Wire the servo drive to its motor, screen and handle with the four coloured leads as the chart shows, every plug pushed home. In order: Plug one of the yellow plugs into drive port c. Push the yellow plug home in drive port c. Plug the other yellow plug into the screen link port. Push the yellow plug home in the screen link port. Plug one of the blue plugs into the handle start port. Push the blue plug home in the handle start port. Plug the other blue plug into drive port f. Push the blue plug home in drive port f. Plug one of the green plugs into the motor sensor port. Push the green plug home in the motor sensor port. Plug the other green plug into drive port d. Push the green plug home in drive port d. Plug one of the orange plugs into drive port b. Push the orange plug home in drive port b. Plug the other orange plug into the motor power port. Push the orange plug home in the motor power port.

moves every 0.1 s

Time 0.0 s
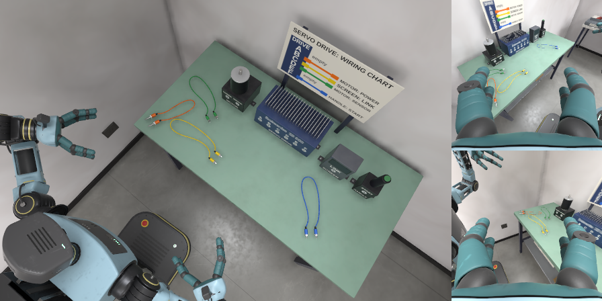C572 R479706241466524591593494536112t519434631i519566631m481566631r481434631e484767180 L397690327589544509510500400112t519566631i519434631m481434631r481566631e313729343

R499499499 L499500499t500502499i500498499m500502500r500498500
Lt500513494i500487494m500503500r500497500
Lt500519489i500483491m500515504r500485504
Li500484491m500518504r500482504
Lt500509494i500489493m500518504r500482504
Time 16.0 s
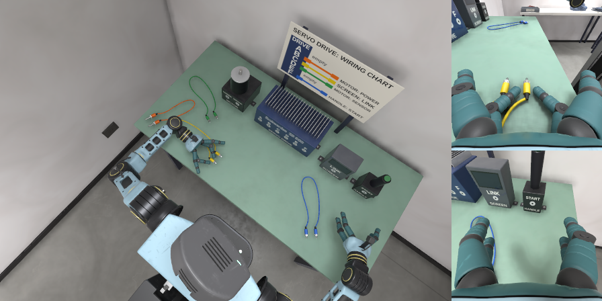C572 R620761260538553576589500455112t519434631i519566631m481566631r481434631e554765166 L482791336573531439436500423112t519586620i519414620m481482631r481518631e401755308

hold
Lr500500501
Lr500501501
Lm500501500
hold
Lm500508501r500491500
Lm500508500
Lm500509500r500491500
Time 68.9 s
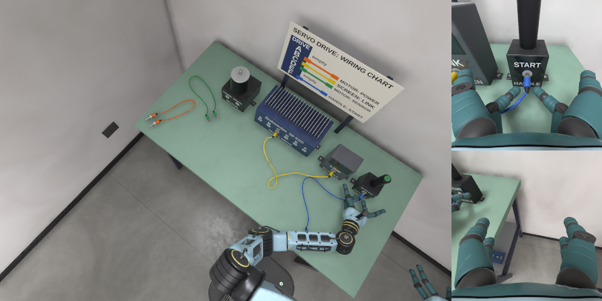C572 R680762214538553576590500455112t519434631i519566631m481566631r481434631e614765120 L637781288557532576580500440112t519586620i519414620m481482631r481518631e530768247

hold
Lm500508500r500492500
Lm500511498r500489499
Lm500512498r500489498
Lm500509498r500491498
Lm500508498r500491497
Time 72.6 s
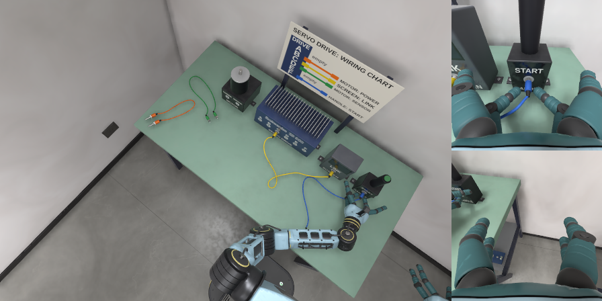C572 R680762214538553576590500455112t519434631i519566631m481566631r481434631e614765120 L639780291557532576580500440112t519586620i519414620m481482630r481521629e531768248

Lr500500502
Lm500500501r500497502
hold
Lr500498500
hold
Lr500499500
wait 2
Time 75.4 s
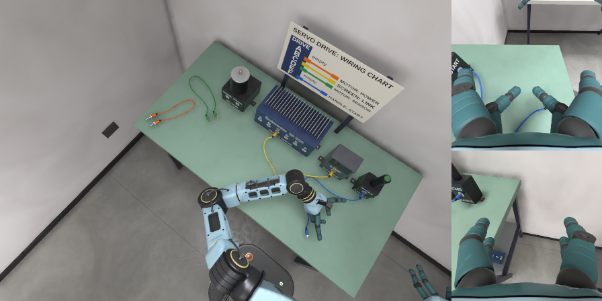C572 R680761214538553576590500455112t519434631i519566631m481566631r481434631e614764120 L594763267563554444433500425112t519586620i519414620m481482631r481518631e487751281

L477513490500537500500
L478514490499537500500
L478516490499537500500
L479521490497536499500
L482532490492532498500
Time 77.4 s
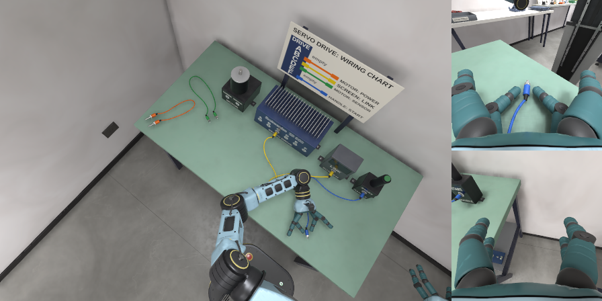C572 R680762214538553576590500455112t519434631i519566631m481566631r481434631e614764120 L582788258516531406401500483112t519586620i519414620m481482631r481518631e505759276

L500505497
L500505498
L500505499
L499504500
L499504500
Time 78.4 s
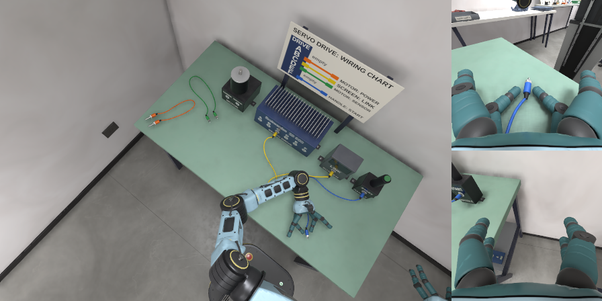C572 R680762214538553576590500455112t519434631i519566631m481566631r481434631e614764120 L582791257517531406402500482112t519586620i519414620m481482631r481518631e505760275

hold
Lm500499501
Lm500498501
hold
L499500499
L498499498m500499499r500499500
hold
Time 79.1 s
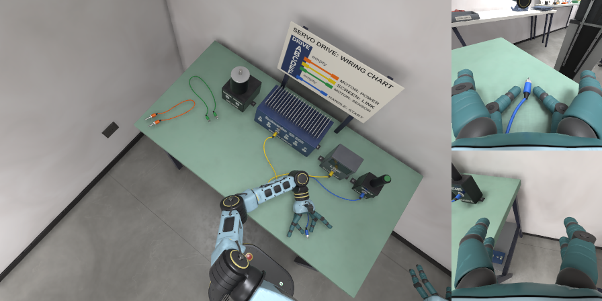C572 R680762214538553576590500455112t519434631i519566631m481566631r481434631e614764120 L582791257517531407402500482112t519586620i519414620m481482631r481518631e505760275

L498499498m500499498
Lm500500499
hold
Lm500501501
Lr500501500
Lm500505501r500495500
Lm500508501r500492500
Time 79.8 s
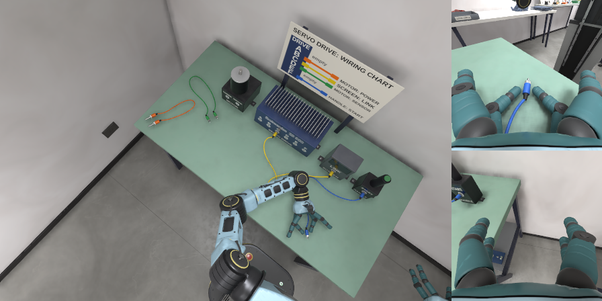C572 R680762214538553576590500455112t519434631i519566631m481566631r481434631e614764120 L582791257517531407402500482112t519586620i519414620m481484631r481516631e505760275

Lm500509500r500491500
Lm500507500
Lm500509498r500492499
Lm500512497r500490498
Lm500513496r500489498
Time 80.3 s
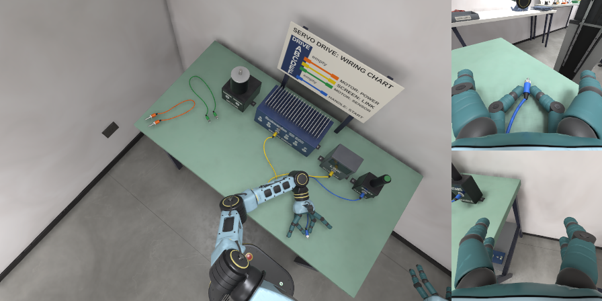C572 R680761214538553576590500455112t519434631i519566631m481566631r481434631e614764120 L582791257517531407402500482112t519586620i519414620m481488633r481512633e505760275

Lm500514495r500487496
Lm500516493r500485494
Lm500516493r500483493
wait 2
L499486498505500501500
L499472498510499502500
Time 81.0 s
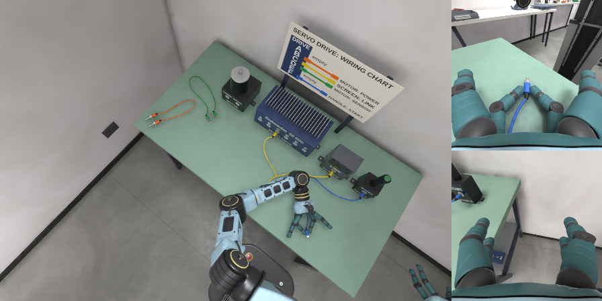C572 R680762214538553576590500455112t519434631i519566631m481566631r481434631e614764120 L582789257517534407402500482112t519586620i519414620m481489633r481512633e504760275

L499460500515496503500
L498458504516492503500
L497464511514484503500
L497474517510478503500
L496483521507474503500
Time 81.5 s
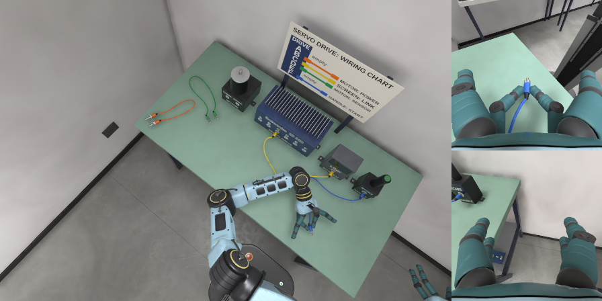C572 R680762214538553576590500456112t519434631i519566631m481566631r481434631e614764120 L582775261531553421407500463112t519586620i519414620m481489633r481512633e494754280

L496488522506472503500
L496489523505472503500
L497490523505471504500
L497490523504471504500
L497490524504471504500
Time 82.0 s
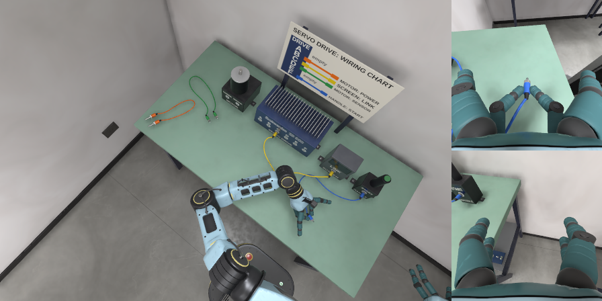C572 R680761214538553576590500456112t519434631i519566631m481566631r481434631e614764120 L582771271556561444430500429112t519586620i519414620m481489633r481512633e479750280

L496491525503471503500
L496492526503471503500
L496493528502471502500
L495494528501471502500
L495496530500471501500
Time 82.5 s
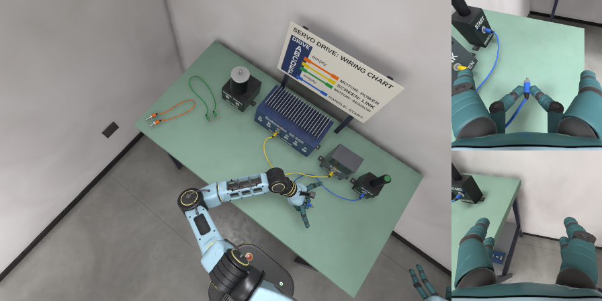C572 R680761214538553576590500456112t519434631i519566631m481566631r481434631e614764120 L581768283571565473465500406112t519586620i519414620m481489633r481512633e469744279

L494497530500471500500
L494497531500471499500e483486497
L493498531500470498500
L493499533501470497500
L492500533501471496500
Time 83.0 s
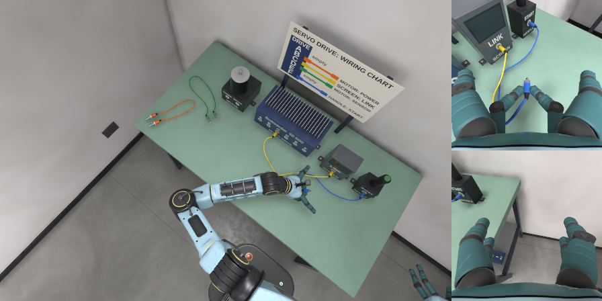C572 R680761214538553576590500456112t519434631i519566631m481566631r481434631e614764120 L579768298577563505506500400112t519586620i519414620m481489633r481512633e462739278

L492502533502471495500
L491503534502471494500
L491503533502470494500
L491503534503470494500
L491503534503470495500
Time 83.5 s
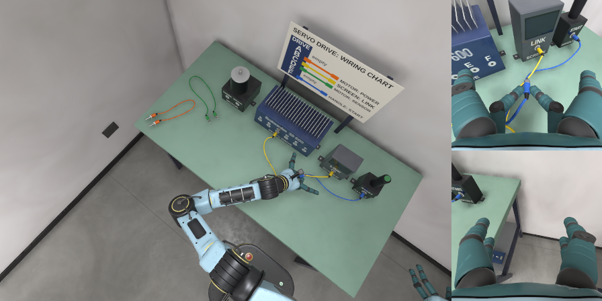C572 R680761214538553576590500455112t519434631i519566631m481566631r481434631e614764120 L576769312573557537546499411112t519586620i519414620m481489633r481512633e461744273

L492504534504470495500
L493506534505471495500
L495509533507472494500
L498516530509478492500
L503522526511484490500e523532474
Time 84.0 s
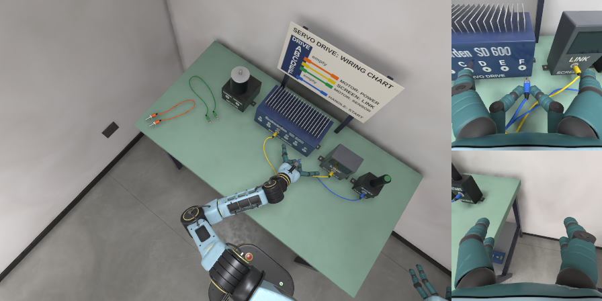C572 R680761214538553576590500455112t519434631i519566631m481566631r481434631e614764120 L574772327559546566575499434112t519586620i519414620m481489633r481512633e470759265

L506526520512491490500
L508526514512496491500
L506519507509499494500
hold
hold
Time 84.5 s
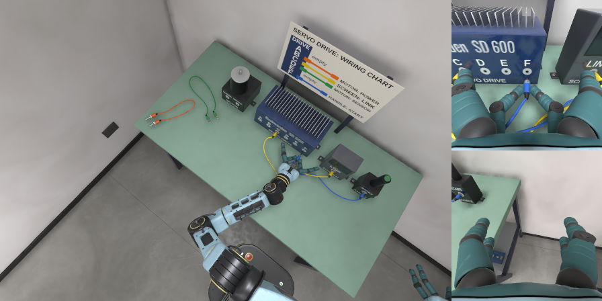C572 R680761214538553576590500455112t519434631i519566631m481566631r481434631e614764120 L577779332560531574578500437112t519586620i519414620m481489633r481512633e476767257

hold
hold
L499500500
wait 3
L500499500
L501499502
L502499504
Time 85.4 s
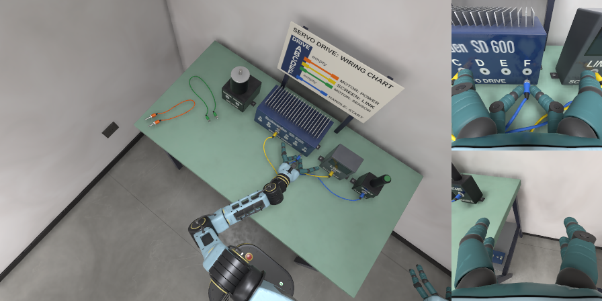C572 R680761214538553576590500455112t519434631i519566631m481566631r481434631e614764120 L577780333559531574578500438112t519586620i519414620m481489633r481512633e476768256

L503500506
L503500506
L504500505
L504499505
L503499504
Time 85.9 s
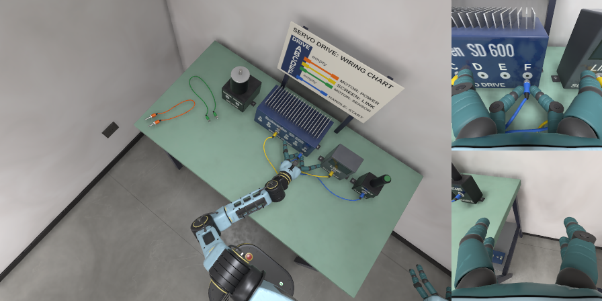C572 R680761214538553576590500455112t519434631i519566631m481566631r481434631e614764120 L579780335559531574578500438112t519586620i519414620m481489633r481512633e479768258

L503499504
L503499504
L503500504
L502500504
L502500504
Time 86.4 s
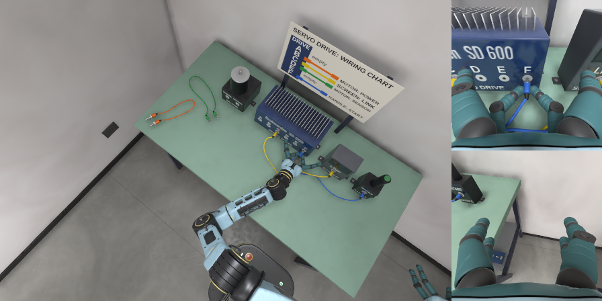C572 R680761214538553576590500455112t519434631i519566631m481566631r481434631e614764120 L580780337559531574578500438112t519586620i519414620m481489633r481512633e480768259

L503500505
L503500505
L503500505m500504498r500495497
Lm500506497r500493496
Lm500509496r500492496
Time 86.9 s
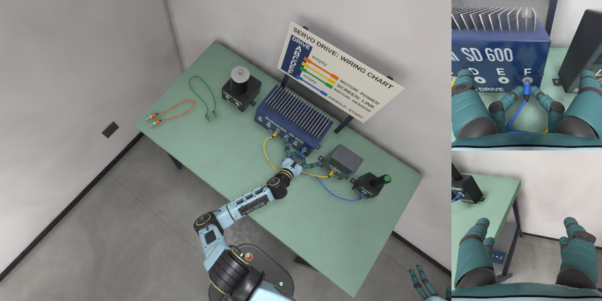C572 R680761214538553576590500455112t519434631i519566631m481566631r481434631e614764120 L581780338559531574578500437112t519586620i519414620m481488632r481512632e482768260

Lm500512494r500488494
Lm500515493r500484493
Lm500506496r500493496
Lm500499498r500497497
Lm500493499r500502498
Lm500492499r500505499
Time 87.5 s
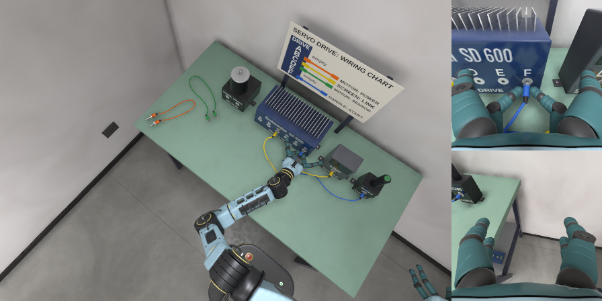C572 R680762214538553576590500455112t519434631i519566631m481566631r481434631e614764120 L581780338559531574578500437112t519586620i519414620m481485630r481513630e482768260

Lm500489500r500509501
Lm500496501r500508502
Lm500500501r500503502
Lm500503501r500500501
Lr500498500
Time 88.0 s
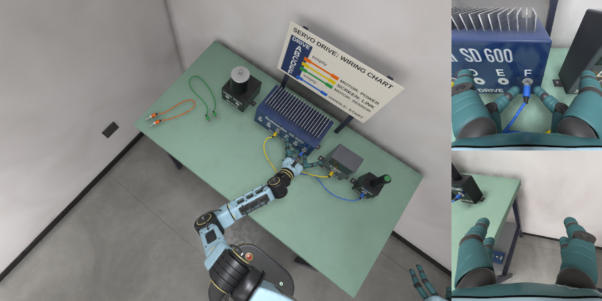C572 R680761214538553576590500455112t519434631i519566631m481566631r481434631e614764120 L581780338559531574578500438112t519586620i519414620m481481631r481519632e482768260

Lm500502500
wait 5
L499499498
hold
hold
hold
L497501497
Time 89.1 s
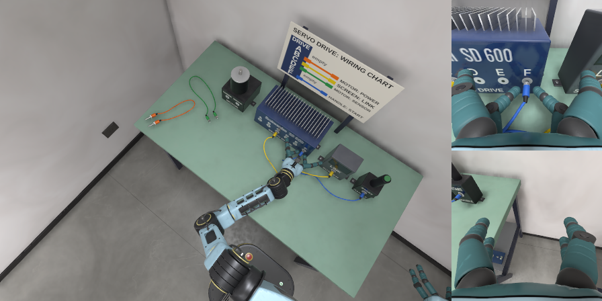C572 R680761214538553576590500455112t519434631i519566631m481566631r481434631e614764120 L581780338559531574578500438112t519586620i519414620m481482631r481519632e482768260

L494502495
L492502493
L491502492e490498497
Le492498499
hold
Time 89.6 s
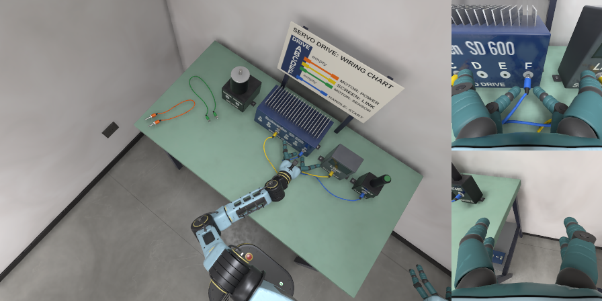C572 R680761214538553576590500455112t519434631i519566631m481566631r481434631e614765120 L579781336559531574578500438112t519586620i519414620m481482631r481519632e479768258

hold
L499500499500500501500
L499499499
hold
hold
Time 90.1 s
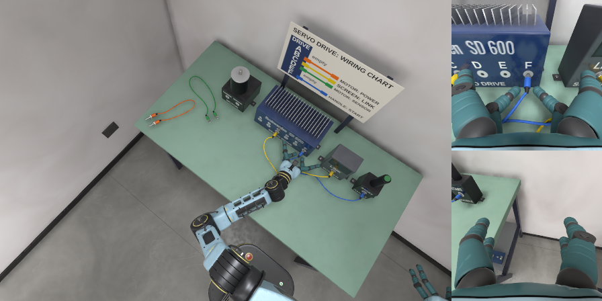C572 R680761214538553576590500455112t519434631i519566631m481566631r481434631e614765120 L578781335559531574578500438112t519586620i519414620m481482631r481519632e478767259

Lm500511498r500488498
hold
Lm500511498r500488498
Lm500507499r500492498
Lm500511497r500488496
Lm500511497r500486495
Lm500512496r500485494
Lm500514495r500484492
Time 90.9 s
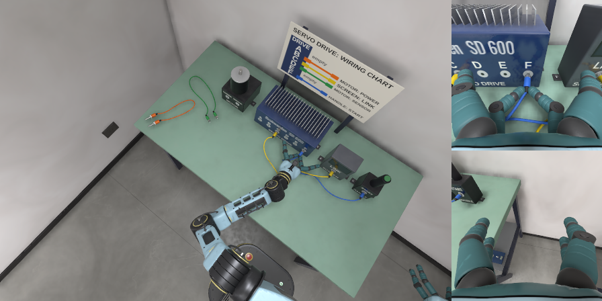C572 R680761214538553576590500455112t519434631i519566631m481566631r481434631e614765120 L578781335559532574578501437112t519586620i519414620m481491631r481509631e478767259

Lm500515493
Lm500516492
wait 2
L500499501
L502498502500500499500
L504497503
L505497504
L505499506
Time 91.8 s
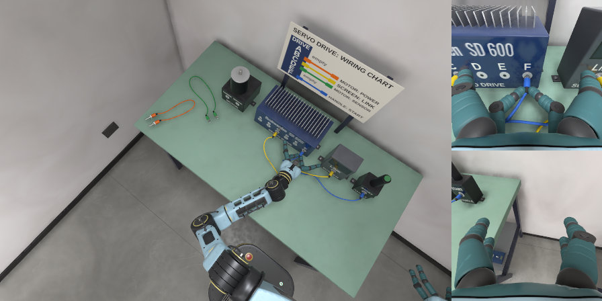C572 R680761214538553576590500456112t519434631i519566631m481566631r481434631e614765120 L579780335559532574578500437112t519586620i519414620m481491630r481509631e479767259

L505500508m500508497r500491497
L506501509m500511496r500487495
L507501510m500514494
L507502510r500486494
Lm500515493
